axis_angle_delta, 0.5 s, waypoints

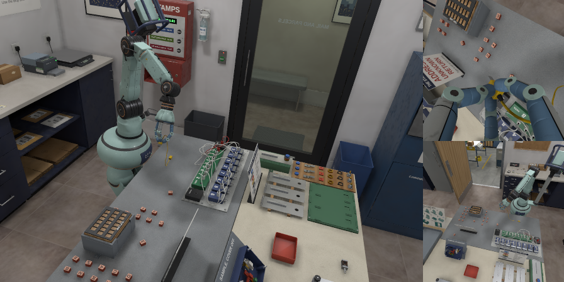R 323 -295 1194, 1 -49 -87, 0 87 -49, 5, tips 0 -5 142, 13 2 145, -13 3 145. Base. Camera 877 -1496 2023, -21 82 -53, 95 29 8

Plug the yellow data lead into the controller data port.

position: 15.3 6.9 -4.4; rotation: 1.00 0.01 0.00 34.4; gripper: 1.3; thumb: 0.0 0.8 -0.5; index: -3.2 -0.9 -2.3; middle: 3.2 -0.9 -2.3
